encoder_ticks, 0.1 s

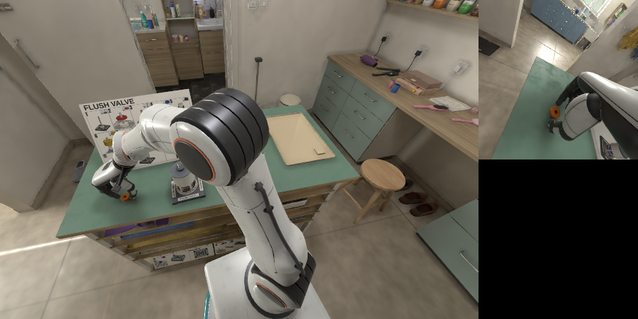R joints -33 19 107 35 32 -75, 520 411 22, 0 0 -100, 42 91 0, 24, tips 22 35 176, 22 99 178, 9 61 104, -14 57 93, -30 55 84. Torso joints 462. Camera 14 129 647, 62 -25 -75, -37 -93 0
1668,2264,3268,2450,2413,1199,24,22,35,176,22,99,178,9,61,104,-14,57,93,-30,55,84,462

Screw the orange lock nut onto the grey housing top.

1667,2264,3269,2451,2412,1198,22,22,36,176,22,97,178,9,62,105,-14,57,93,-30,55,84,462
